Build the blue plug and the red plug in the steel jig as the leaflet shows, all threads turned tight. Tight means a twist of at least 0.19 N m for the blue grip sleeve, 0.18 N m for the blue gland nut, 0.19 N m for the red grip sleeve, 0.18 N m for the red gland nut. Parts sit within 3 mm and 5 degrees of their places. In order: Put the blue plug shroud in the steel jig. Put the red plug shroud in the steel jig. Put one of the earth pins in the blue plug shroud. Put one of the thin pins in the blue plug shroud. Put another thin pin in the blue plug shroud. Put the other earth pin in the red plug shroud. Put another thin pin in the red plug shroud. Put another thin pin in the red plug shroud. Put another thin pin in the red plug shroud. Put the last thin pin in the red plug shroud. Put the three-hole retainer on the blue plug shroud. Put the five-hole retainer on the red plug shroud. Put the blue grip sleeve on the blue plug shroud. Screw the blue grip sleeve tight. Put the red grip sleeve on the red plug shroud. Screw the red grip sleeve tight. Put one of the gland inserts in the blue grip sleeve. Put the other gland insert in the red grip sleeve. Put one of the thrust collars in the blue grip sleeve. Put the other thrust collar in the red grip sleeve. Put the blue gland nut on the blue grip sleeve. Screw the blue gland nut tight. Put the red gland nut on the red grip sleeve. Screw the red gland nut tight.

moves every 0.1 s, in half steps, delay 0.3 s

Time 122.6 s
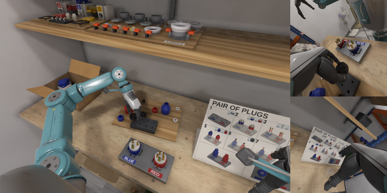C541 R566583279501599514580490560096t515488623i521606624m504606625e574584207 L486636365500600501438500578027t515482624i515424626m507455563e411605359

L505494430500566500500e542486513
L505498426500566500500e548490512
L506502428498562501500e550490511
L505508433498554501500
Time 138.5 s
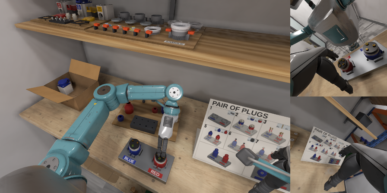C541 R567583279501599514580490560096t515488623i521606624m504606625e574584208 L519636332500600500524500597096t515512623i521395624m504394625e460598361

L512486559500454500500t500494500i500504500m500505500
L514492573500444500500t500496500i500501500m500504500
L514498578502440499500t500498500i500503500m500502500e470496506
L513502576502438499500t500494500i500506500m500503500e467492505
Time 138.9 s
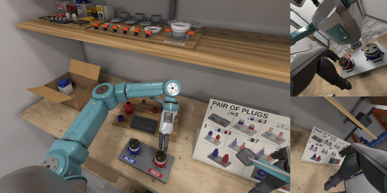C541 R567583279501599514580490560096t515488623i521606624m504606625e574584208 L520633338500600500507500600076t515500625i521409625m504406625e457598362

L512502572500436500500t500499500i500501500m500501500
L513504572500436500500t500499500i500498500m500501500
L512504570502436499500t500501500
L512506568502436499500
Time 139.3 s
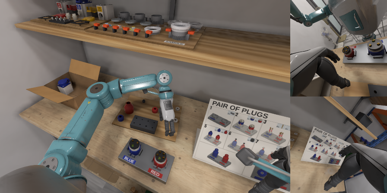C541 R567583279501599515580490560096t515488623i521606624m504606625e574584208 L523633354500600500464500593069t515496624i521413625m504409625e450597363

L512506568502436499500
L512506568500436500500
L514506569500436500500e481492498
L512508570502436499500
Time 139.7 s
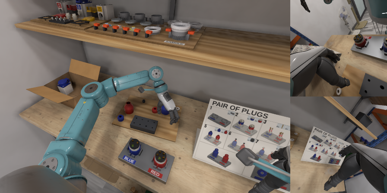C541 R567583279501599514580490560096t515488623i521606624m504606625e574584208 L526634368499600500425500567071t515496624i521410625m504410625e445598364

L512508570502438499500
L513512572502438499500
L515514575502436499500
L514518573502442499500
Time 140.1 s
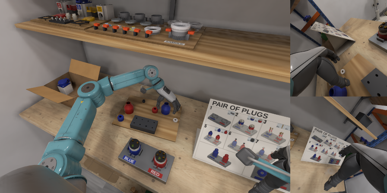C541 R567583279501599515580490560096t515488623i521606624m504606625e574584207 L529636383499600500403499526071t515496624i521410625m504410625e442597364

L512522565500450500500
L509524549500460500500
L506526530502472499500e509498500
L503520514502484499500
